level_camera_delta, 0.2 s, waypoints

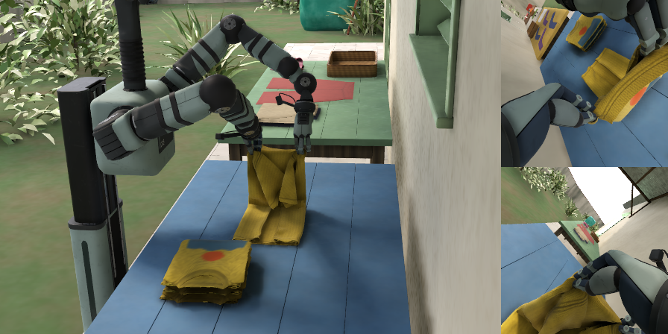R -20 642 1936, 5 94 34, 14 -34 93, 0, tips 13 32 105, 18 42 106, 3 40 106, -10 38 102. L 129 642 1913, 4 98 20, 15 -21 97, 0, tips 13 -32 105, 19 -43 106, 7 -43 106, -11 -38 102. Base. Camera 1640, -1 34 94, 100 4 0

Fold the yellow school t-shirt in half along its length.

R499501498500500500500t504534481i497480489m502489493r500500500 L500501498500500500500t505465481i497520490m498511494r500499501 B500500500
